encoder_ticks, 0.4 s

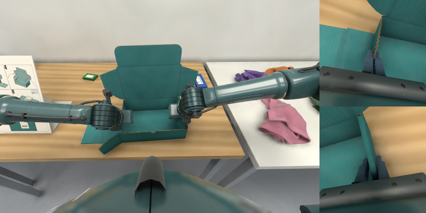R joints 90 34 -111 115 -127 69 -87, 463 -107 32, 44 1 -90, 0 -100 -2, 20. L joints 84 41 -108 122 35 -74 95, 464 134 38, 60 0 -80, 0 -100 0, 2. Torso joints 350. Base. Head -3 47. Camera 108 -3 478, 69 -3 -72, -5 -100 0
3075,2437,784,3359,608,2833,1053,20,2998,2514,821,3441,2451,1204,3131,2,350,0,0,2048,2016,2577

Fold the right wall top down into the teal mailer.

3072,2430,776,3349,609,2843,1050,9,2998,2515,822,3436,2465,1218,3121,0,349,0,0,2048,2015,2577
